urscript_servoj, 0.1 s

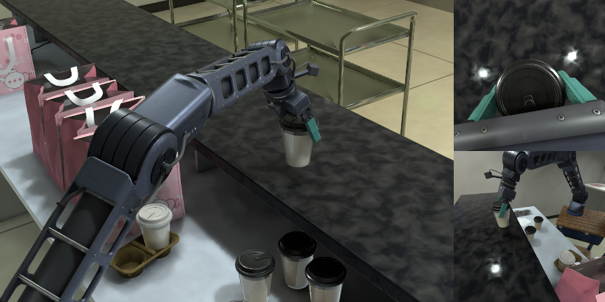R joints -59 45 20 54 -28 61 -147, 542 834 1178, 29 31 -91, 72 -69 0, 95. Camera 698 -558 1884, -21 85 -48, 98 21 -5
servoj([-1.0319, 0.7918, 0.3496, 0.9404, -0.4829, 1.0674, -2.5624])
rq_move(35)

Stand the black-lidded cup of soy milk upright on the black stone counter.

servoj([-1.0321, 0.7906, 0.3498, 0.9407, -0.4827, 1.0685, -2.5623])
rq_move(45)
